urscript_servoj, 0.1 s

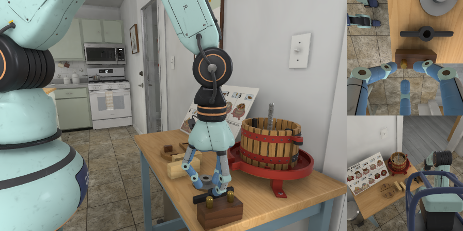R joints 28 32 119 5 25 -3, 371 -204 99, 0 0 -100, 87 -50 0, 33, tips 0 -25 146, 22 12 147, -21 12 146. Torso joints 320. Base. Camera 149 -559 351, 35 91 -22, 93 -37 -2
servoj([0.4961, 0.5661, 2.0851, 0.0893, 0.4295, -0.0509])
rq_move(195)
set_thumb([0.000, -0.025, 0.146])
set_index([0.022, 0.012, 0.147])
set_middle([-0.021, 0.012, 0.146])
set_torso([0.320])
set_base([0.000, 0.000, 0.0000])

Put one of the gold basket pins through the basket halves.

servoj([0.5013, 0.5788, 2.0776, 0.0914, 0.4334, -0.0580])
set_middle([-0.021, 0.013, 0.146])
